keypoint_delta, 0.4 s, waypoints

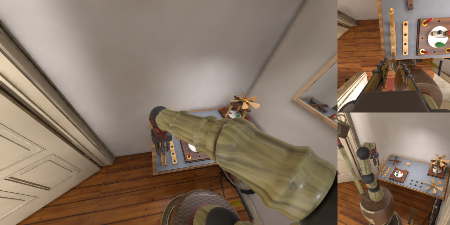R -32 599 289, 0 100 1, 99 0 15, 34. Base. Camera 825, 0 72 69, 100 0 0

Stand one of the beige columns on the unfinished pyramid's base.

R499614499499500499499501498 B500500500
